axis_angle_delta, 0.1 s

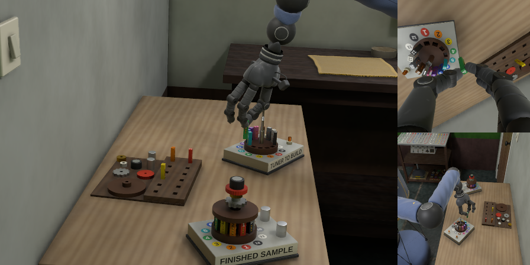R 698 -138 147, 30 -6 -95, 70 69 18, 15, tips 0 -12 177, 15 11 178, -15 38 178. Base. Camera 788 1602 718, 2 -94 -33, -100 -3 4

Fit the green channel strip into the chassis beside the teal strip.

position: -1.2 -1.1 -0.7; rotation: -0.03 0.00 -1.00 18.0; gripper: 0.0; thumb: 0.0 0.4 -0.2; index: 0.0 -0.7 -0.3; middle: 0.0 0.0 0.0
base: 0.0 0.0 0.0
